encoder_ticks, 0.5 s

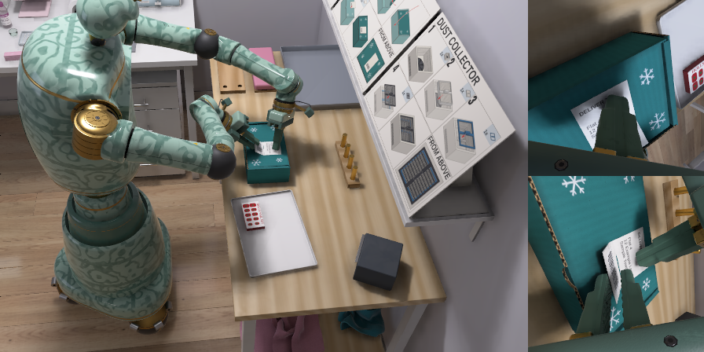R joints 85 12 -104 108 61 -113 54, 514 -9 96, 73 -6 -68, 68 -2 73, 12. L joints 85 3 -84 41 131 -90 26, 587 -17 84, -19 -43 -88, -51 -72 46, 0. Torso joints 267. Base. Camera 323 -1259 1348, 12 66 -74, 99 -13 4
3014,2182,859,3273,2747,761,2658,12,3018,2081,1089,2520,3538,1019,2344,0,267,0,0,2048

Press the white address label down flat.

3031,2210,880,3369,2826,657,2730,26,3016,2079,1088,2517,3534,1023,2341,0,267,0,0,2048
